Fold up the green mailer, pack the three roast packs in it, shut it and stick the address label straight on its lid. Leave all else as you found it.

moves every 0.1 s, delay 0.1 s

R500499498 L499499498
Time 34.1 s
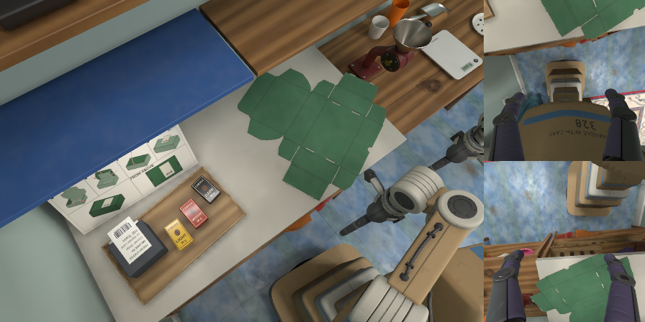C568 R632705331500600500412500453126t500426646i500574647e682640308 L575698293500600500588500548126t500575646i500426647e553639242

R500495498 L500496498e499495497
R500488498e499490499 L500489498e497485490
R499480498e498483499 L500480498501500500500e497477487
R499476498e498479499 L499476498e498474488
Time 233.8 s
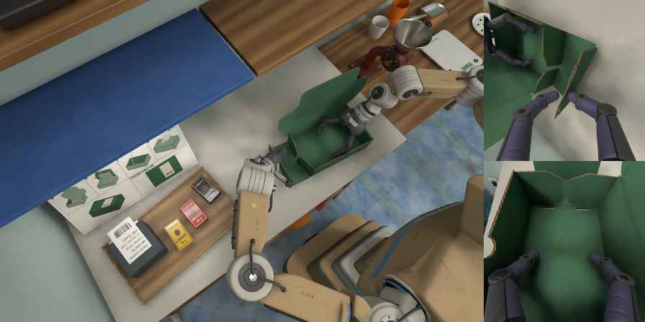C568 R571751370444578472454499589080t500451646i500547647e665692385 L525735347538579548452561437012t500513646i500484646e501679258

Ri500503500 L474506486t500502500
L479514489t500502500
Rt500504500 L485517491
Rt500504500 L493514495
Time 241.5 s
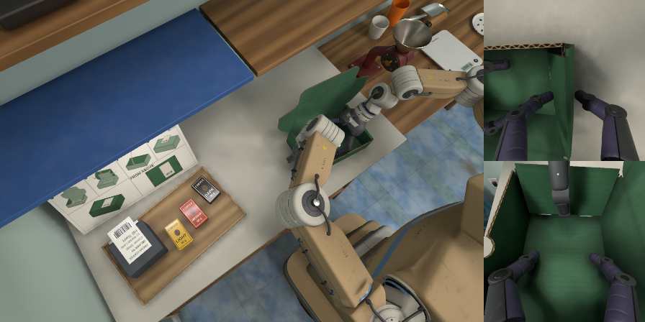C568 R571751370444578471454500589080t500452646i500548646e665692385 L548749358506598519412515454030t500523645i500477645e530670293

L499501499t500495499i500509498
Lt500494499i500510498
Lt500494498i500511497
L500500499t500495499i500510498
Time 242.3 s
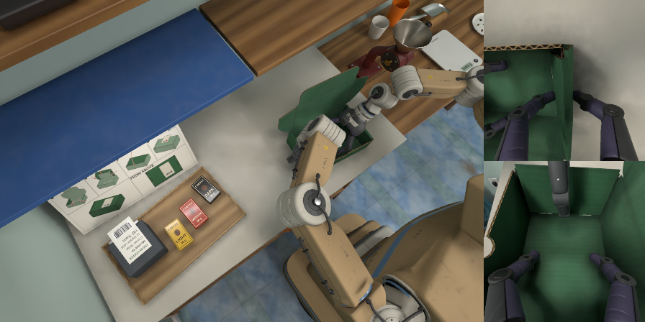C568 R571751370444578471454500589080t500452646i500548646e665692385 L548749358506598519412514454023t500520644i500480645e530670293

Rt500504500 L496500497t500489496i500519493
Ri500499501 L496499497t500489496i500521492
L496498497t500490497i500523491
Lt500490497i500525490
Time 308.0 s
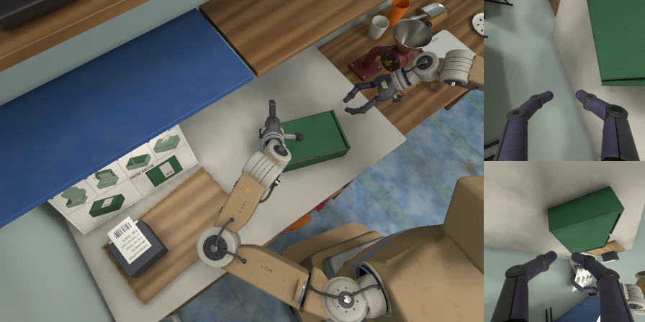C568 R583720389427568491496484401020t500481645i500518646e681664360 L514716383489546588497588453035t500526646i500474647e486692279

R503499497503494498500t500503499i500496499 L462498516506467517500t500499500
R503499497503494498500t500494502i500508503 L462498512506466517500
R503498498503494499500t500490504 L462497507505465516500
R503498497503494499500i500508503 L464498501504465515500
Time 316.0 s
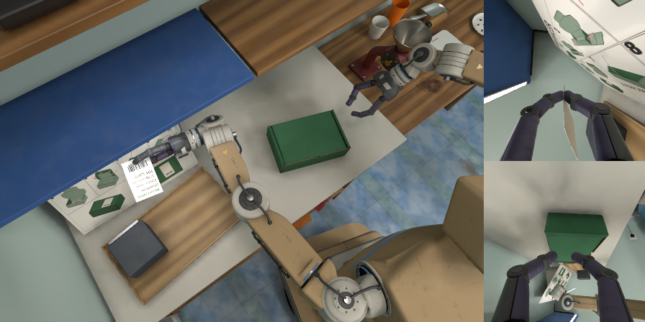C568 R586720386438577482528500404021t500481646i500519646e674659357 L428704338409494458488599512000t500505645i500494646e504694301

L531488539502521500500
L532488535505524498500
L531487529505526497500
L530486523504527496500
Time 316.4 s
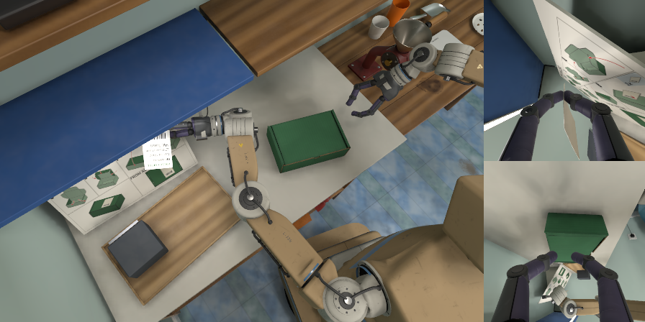C568 R586720386438577482528500404021t500481646i500519646e674659357 L441699357401493489491598516000t500505645i500494646e502692300

L530486518503527496500
L530486514501527497500
L529487511500526499500
L529489509499527500500
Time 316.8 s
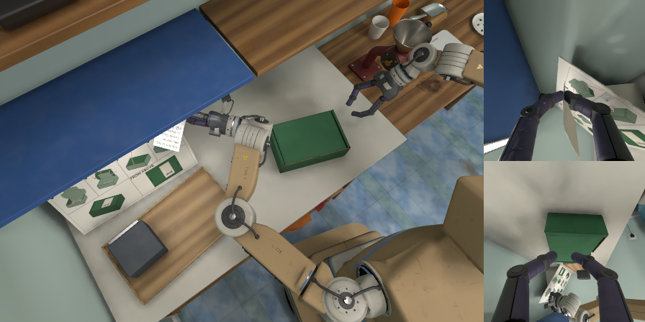C568 R586720386438577482528500404021t500481646i500519646e674659357 L454694368404498529504598521000t500505645i500494646e493692290

L530492508497527500500
L531496506495527501500e486462468
L531501505493527502500e490454465
L530505503492526503500e494459467
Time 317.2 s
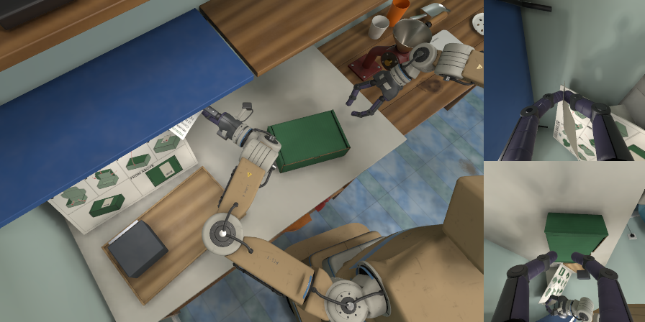C568 R586720386438577482528500404021t500481646i500519646e674659357 L467691373423499564510598514000t500505645i500494646e486681278

L530507502492526504500e495474469
L530509502493527504500e492494471
L532510503493528505500e490509475
L533510503494527505500e490518480
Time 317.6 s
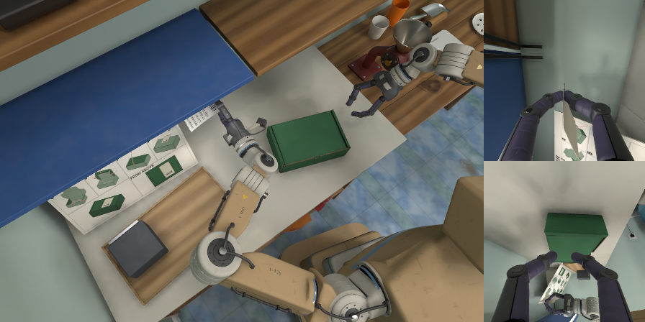C568 R586720386438577482528500404021t500481646i500519646e674659357 L482697375456506590507600497000t500505645i500494646e482671262

L533512502494528504500e491522482
L533512501495528503500e493521486
L535512500496527501500e495517491
L535511500496527499500e498511498
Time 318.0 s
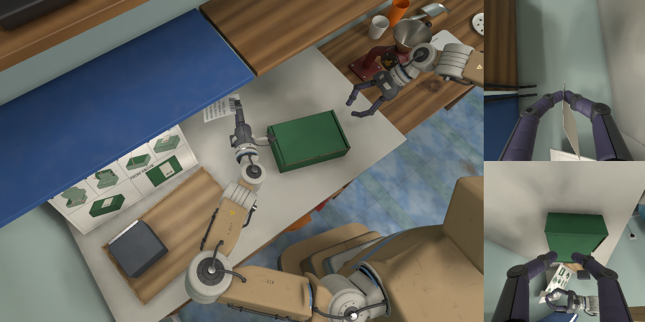C568 R586720386438577482528500404021t500481646i500519646e674659357 L498703377494513599498599487000t500505645i500494646e479679256

L536511499495528497500
L536509497495527496500
L538507496495527494500
L539506496495527492500
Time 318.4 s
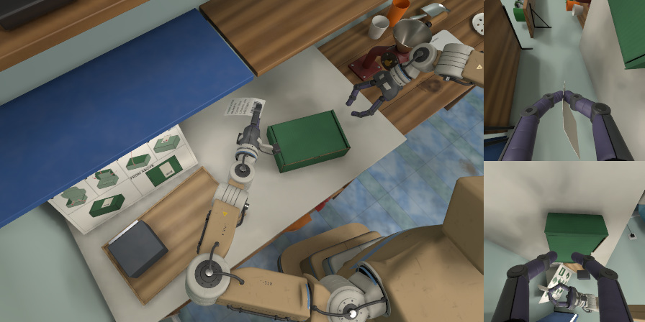C568 R586720386438577482528500404021t500481646i500519646e674659357 L515709376533519592497598481000t500505645i500494646e479681258

L538506495494526490500
L538504494494525489500
L538503492493524488500
L540503491493523487500e510510531
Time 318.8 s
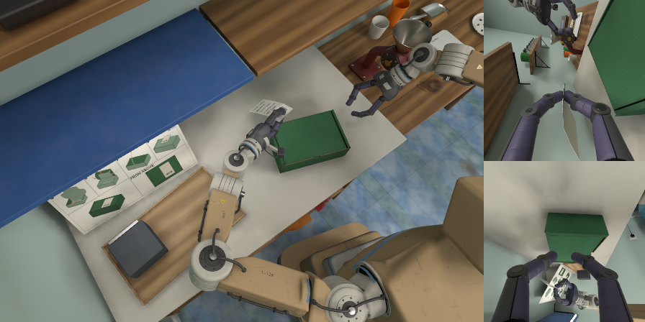C568 R586720386438577482528500404021t500481646i500519646e674659357 L530711374564519575502596473000t500505645i500494646e481682265

L539504490493522486500
L538504490492521486500
L536504490492520486500
L533504490492518487500
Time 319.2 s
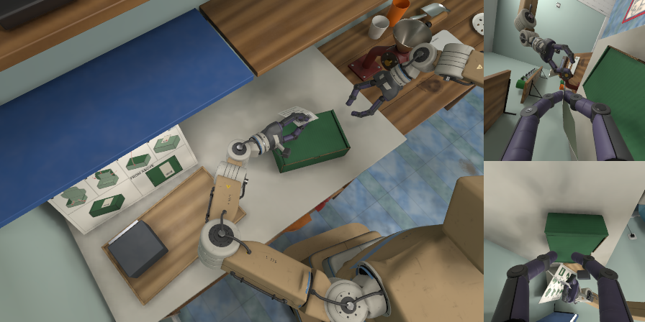C568 R586720386438577482528500404021t500481646i500519646e674659357 L547713370587511547510591460000t500505645i500494646e485688277

L521502493495512491500
L510500496498505496500
L505499498
hold
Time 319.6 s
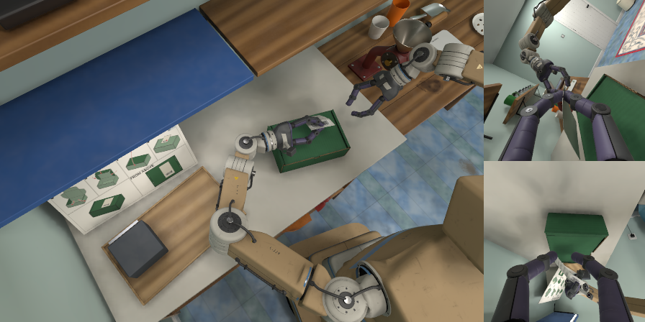C568 R586720386438577482528500404021t500481646i500519646e674659357 L556715366596502530514586450000t500505645i500494646e489696284

L501498499501500500500
hold
R500500499t500504500i500496500 L501500499
R493502498t500506498i500491497 L502508498500498501500
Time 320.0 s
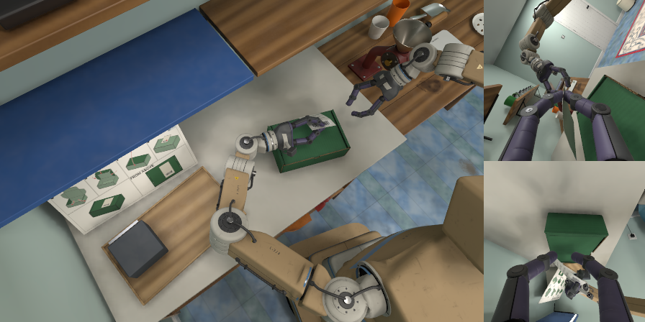C568 R586720386438577482528500404021t500481646i500519646e674659357 L557715366596501529514586451000t500505645i500494646e489696284

R486504497t500503500i500497500 L504515497499496502500
R482505497t500507497i500489496 L503513498
R481506497t500498501i500502501 L501509498
R482506497t500506498i500491497 L501506498497500499500
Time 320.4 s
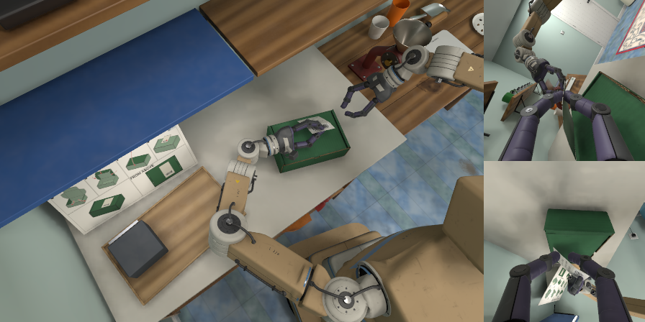C568 R580722386439577481528499404010t500486645i500512645e669661357 L557720366594503533515586451000t500505645i500494646e489697284

R482506496t500497502i500505503 L502506497494500498500
R482505495 L503504496489500497500
R483504495 L503502495485500496500
R483503495 L503505494482500495500
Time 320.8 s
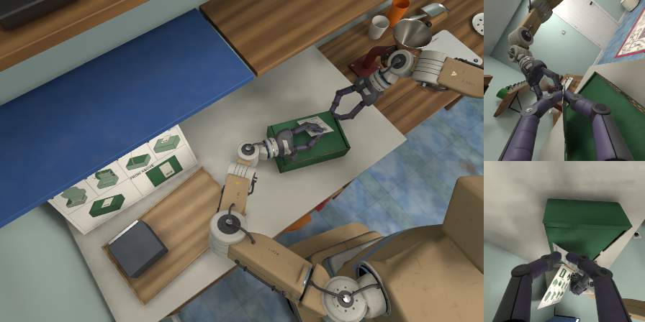C568 R572725385439577481528499404009t500486645i500512646e661664356 L557723365595503533517580443000t500505645i500494646e489699283

R482502494501500501500 L502510495480500494500
R482502494i500501500 L502512496481500495500
R483502494 L502510497484500496500
R483501493500500500500 L502507497488500497500e503503504
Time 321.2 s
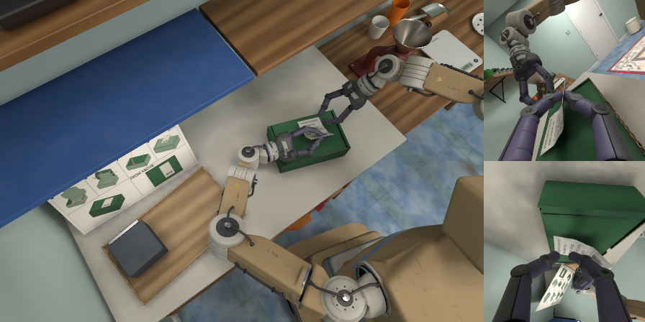C568 R562727382438577481529500404013t500485646i500515647e651668354 L558728363595505531523557421000t500505645i500494646e489702282

R483502492 L502503498493500498500
R488503494 L502500499497500499500
R495505497
R499510498
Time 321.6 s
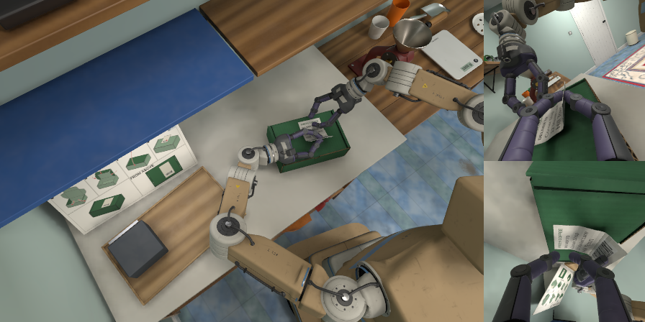C568 R555729380439577481529500404013t500485646i500515647e644672351 L558730363595505531525548416000t500505645i500494646e489702283

R501514498
R502514499
R503511499
R503508498
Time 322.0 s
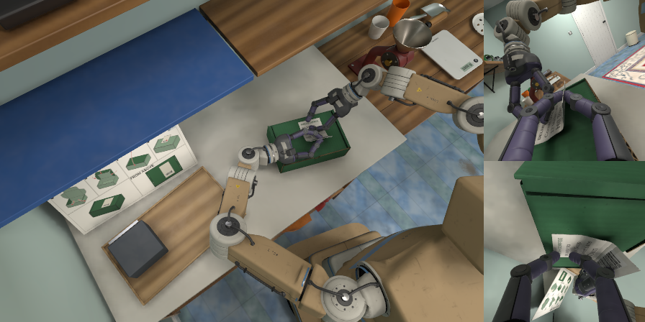C568 R554734380438576481529500404013t500486646i500515647e644674352 L558730363595505531525548416000t500505645i500494646e489702282

Rt500498501
hold
Rt500497502
hold
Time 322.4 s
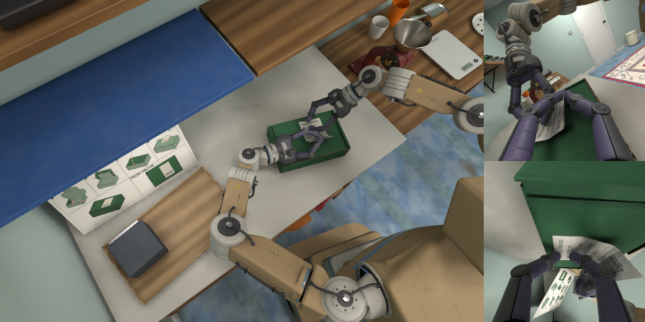C568 R555734380438576482529501404012t500486645i500515647e644675352 L558730363595505531525549416000t500505645i500494646e489703283

Rt500496502
L500499500
Rt500495502
L500499500
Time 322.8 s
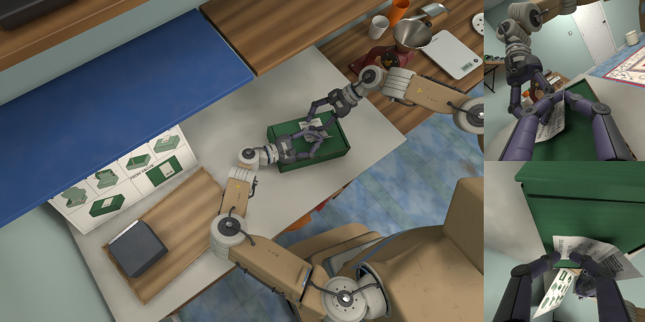C568 R555734381437576482529501404012t500486645i500515647e644675352 L558730363595505531525548416000t500505645i500494646e489703283

hold
Rt500494503
hold
L500498500t500489495i500517492
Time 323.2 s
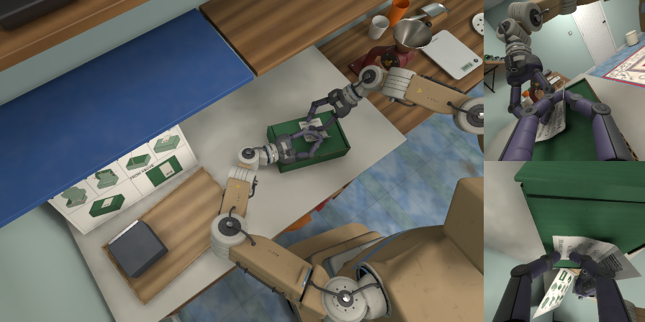C568 R555734381437576482529501404012t500486645i500515647e644675352 L558730363595505531525548416000t500505645i500494646e489703283

Rt500493503 L500496500t500499500i500502500
L501495500t500502500i500498500
Rt500492503i500500499 L501496500t500504500i500496500
L501497500t500510500i500491500
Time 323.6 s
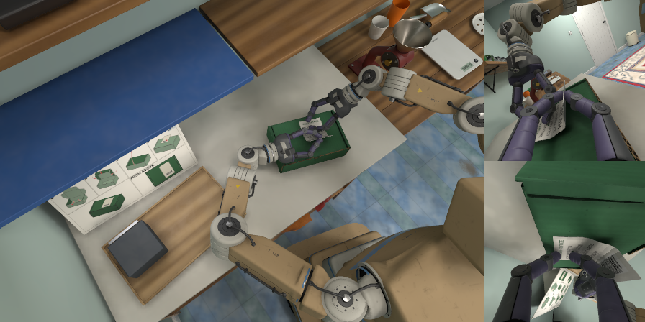C568 R555734381437576482529501404012t500486646i500515647e644675352 L558729363595505531525549416000t500506646i500493647e489702283

Lt500516500i500486500
Rt500491503i500500501 Lt500516500i500489500
Ri500500501 Lt500513500
Rt500490503 Lt500510500
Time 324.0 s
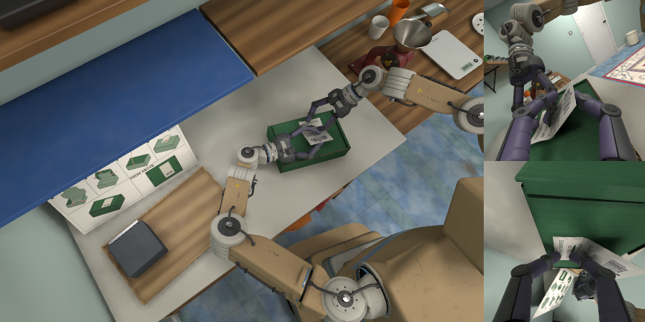C568 R555734381437576482529501404012t500486645i500515646e645675352 L557729364595505531525549416024t500521645i500481646e489702283

L503497497t500508501
L504497495
Rt500490503 L504497493t500505502
L504496491t500505502
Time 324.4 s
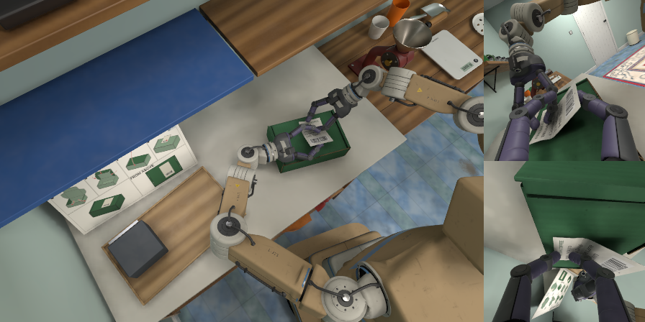C568 R555734380438576482529501404012t500486645i500514646e645675352 L557729364595505532525549416028t500524644i500479646e489702283

Rt500489504i500501501 L505496490t500505503
L505496490
L504497491t500501501
L503498491t500499500
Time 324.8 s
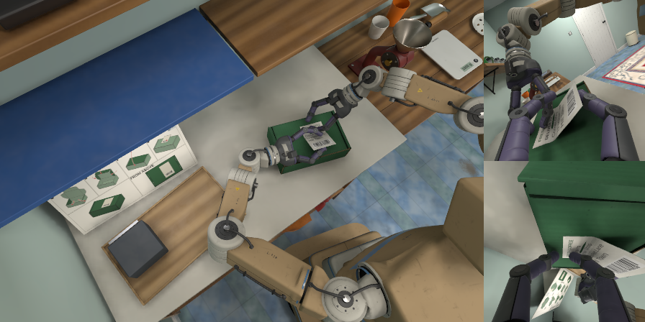C568 R555734380438576482529501404015t500484646i500515647e645675352 L559728360595505531525549416031t500527647i500479646e487701280

L504497490t500498500
Rt500492503 L504496489t500496499
Ri500500499 L504496490t500496499
L503497493t500497499
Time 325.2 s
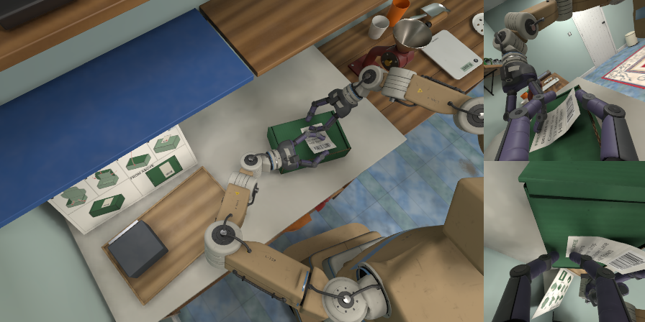C568 R555734380438576482529501404015t500484646i500516647e644675352 L560727356595505531525549416029t500525647i500479646e486700277

Lt500498500
hold
hold
R502507499t500501502i500496501
